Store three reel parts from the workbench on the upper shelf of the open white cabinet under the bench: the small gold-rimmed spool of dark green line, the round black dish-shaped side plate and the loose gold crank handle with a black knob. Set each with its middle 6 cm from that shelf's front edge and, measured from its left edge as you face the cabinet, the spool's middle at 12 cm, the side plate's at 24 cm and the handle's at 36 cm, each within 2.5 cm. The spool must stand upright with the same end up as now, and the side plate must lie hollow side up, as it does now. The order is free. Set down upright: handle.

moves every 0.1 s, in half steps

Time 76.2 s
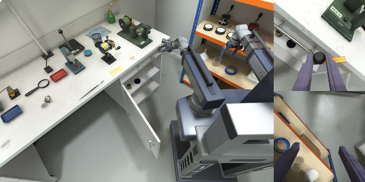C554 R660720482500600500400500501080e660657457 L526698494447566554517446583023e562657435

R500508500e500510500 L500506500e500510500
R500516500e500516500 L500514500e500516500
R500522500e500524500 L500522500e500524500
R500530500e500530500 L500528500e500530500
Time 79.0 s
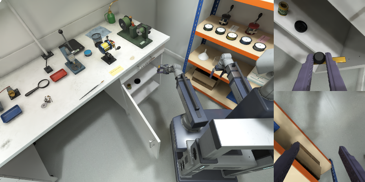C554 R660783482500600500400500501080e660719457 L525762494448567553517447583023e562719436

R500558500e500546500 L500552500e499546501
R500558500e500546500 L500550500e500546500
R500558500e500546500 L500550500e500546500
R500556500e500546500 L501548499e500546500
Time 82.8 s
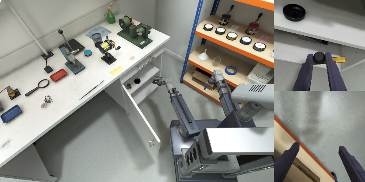C554 R660830482500600500400500501080e660768457 L515809502453566559559474577023e552768440

L434498548472552534500
L429500559476544530500
L429500568483532523500
L432500576490520513500
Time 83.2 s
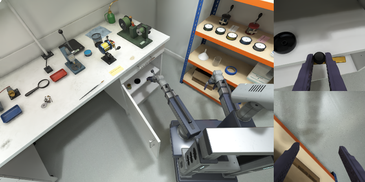C554 R660830482500600500400500501080e660768457 L500809515457566561581498559023e538768451

L439502577494508506500
L450502569497502500500
L459504554499500499500
L471508536496500496500
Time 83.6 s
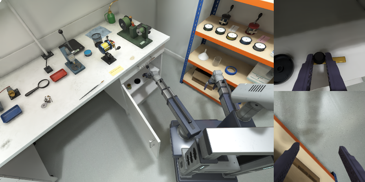C554 R660830482500600500400500501080e660768457 L490810529459568561582499557023e527768467

L483514520491500494500
L493518510490500493500
L499516504490500493500
L500512500491500494500
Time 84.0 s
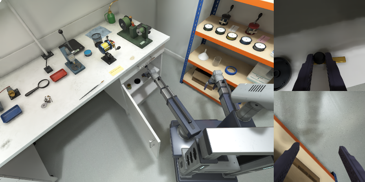C554 R660830482500600500400500501080e660768457 L489814531462574555582500557023e523768473

L500508500
hold
L501502499499500499500
R500500500
hold
L500498500500500500500
hold
R500498500
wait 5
L500498500500500500522
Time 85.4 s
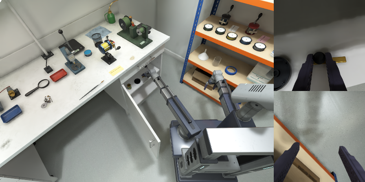C554 R660830482500600500400500501080e660768457 L489815531462575555582500557023e522768474

L500500500
L501500499499500499500
hold
hold
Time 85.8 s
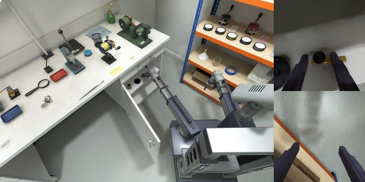C554 R660830482500600500400500501080e660768457 L489815531463575554582499557045e522768474

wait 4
L501496499
L503496497501500501500
L507494493
L508492489503500503500
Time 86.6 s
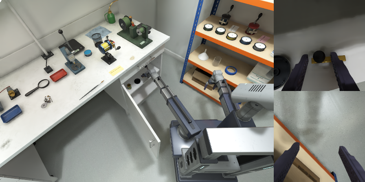C554 R660830482500600500400500501080e660767457 L489815530462575555582499557045e523767473

L511490486504500504500
L514488480506500506535
L522484471509500506500
L529480461510500507500
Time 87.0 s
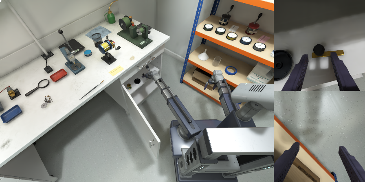C554 R660830482500600500400500501080e660768457 L492812526460571558582500557047e527768467

L541478446511500508500
L548478433510500507500
L550482431509500506500
L544484440507500504500
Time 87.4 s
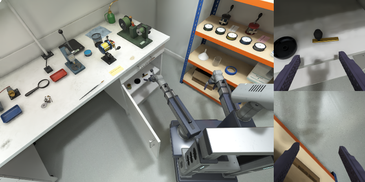C554 R660830482500600500400500501080e660768457 L501808513457565563582499557080e537768451

L532488456504500504500
L518492473503500503500
R500500500 L507496487
hold
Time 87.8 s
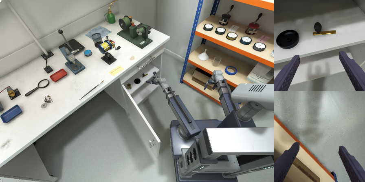C554 R660830482500600500400500501080e660768457 L506807506456563564582499557080e542768442

L500500500
hold
hold
hold
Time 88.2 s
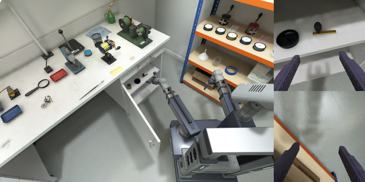C554 R660830482500600500400500501080e660768457 L506807506456563564582500557080e542768443

hold
hold
hold
hold
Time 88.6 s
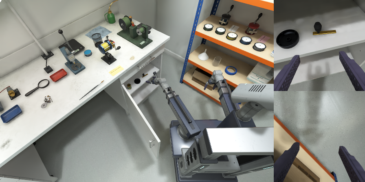C554 R660830482500600500400500501080e660768457 L506807506456563564582500557080e542768443

done
